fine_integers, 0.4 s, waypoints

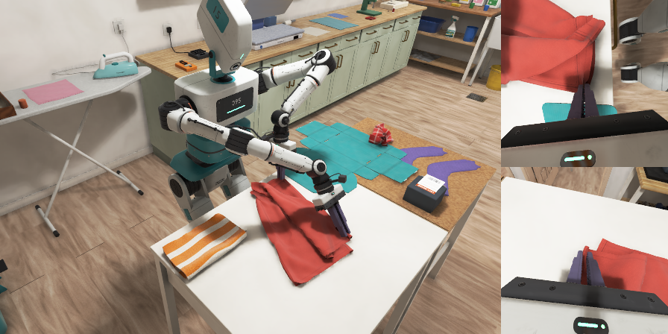R 712 8 168, 66 -4 -75, -3 -100 3, 11. L 345 82 184, 18 -8 -98, -98 -1 -18, 3. Base. Camera 1058 -896 1099, -55 60 -59, 72 69 3
71173,774,16783,29018,-223,10948,1090,34476,8189,18408,-21582,21618,-2910,314,0,0,0

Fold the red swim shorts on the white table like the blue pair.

71139,-66,16288,29037,-208,10909,590,34493,8202,18381,-21608,21629,-2862,0,4,-2,-2
